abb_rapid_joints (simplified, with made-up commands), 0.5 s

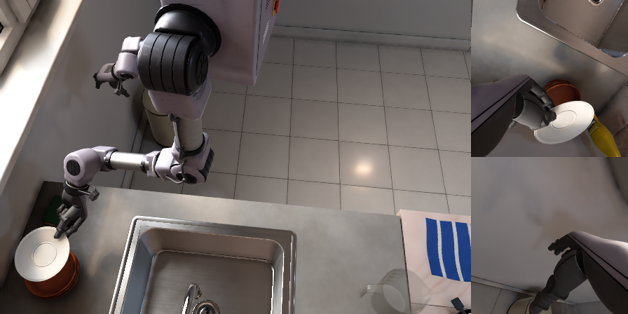R joints 7 -3 67 155 34 -162, 509 -169 919, 7 -16 -98, 99 -10 9, 96, tips 15 -12 123, 26 105 124, 5 106 125, -16 106 122, -40 102 103. L joints -5 -1 80 -42 -66 -95, 381 427 1017, 34 91 -23, 8 21 97, 0, tips 15 -43 123, 21 -55 124, 5 -55 124, -12 -43 56, -28 -41 50. Torso joints 757. Base. Camera -192 678 2104, 13 -49 -86, -97 -26 0
T_ROB_R: MoveAbsJ [6.6,-2.8,67.2,155.3,34.0,-161.8], v10, fine, tool0;
T_ROB_R: g_MoveTo 96.0;
T_ROB_R: Set_thumb [15.0,-12.0,123.1];
T_ROB_R: Set_index [25.9,105.4,124.4];
T_ROB_R: Set_middle [5.0,106.3,125.3];
T_ROB_R: Set_ring [-16.1,106.2,121.7];
T_ROB_R: Set_little [-39.7,102.0,103.2];
T_ROB_L: MoveAbsJ [-5.4,-0.6,80.1,-42.2,-65.6,-95.4], v10, fine, tool0;
T_ROB_L: g_MoveTo 0.0;
T_ROB_L: Set_thumb [15.2,-42.8,123.2];
T_ROB_L: Set_index [21.2,-54.9,123.9];
T_ROB_L: Set_middle [5.0,-55.0,123.6];
T_ROB_L: Set_ring [-11.8,-42.9,56.1];
T_ROB_L: Set_little [-27.9,-40.6,50.5];
Set_torso [756.8];
Set_base [0.0,0.0,0.0];

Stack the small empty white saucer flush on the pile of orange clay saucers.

T_ROB_L: MoveAbsJ [-1.3,3.2,68.5,-39.9,-61.1,-92.4], v100, fine, tool0;
T_ROB_L: Set_thumb [19.8,-67.7,110.3];
T_ROB_L: Set_index [20.1,-42.9,118.5];
T_ROB_L: Set_middle [5.0,-47.9,120.6];
T_ROB_L: Set_ring [-11.7,-43.0,56.1];
T_ROB_L: Set_little [-27.6,-40.7,50.4];
Set_base [0.2,0.1,0.0];
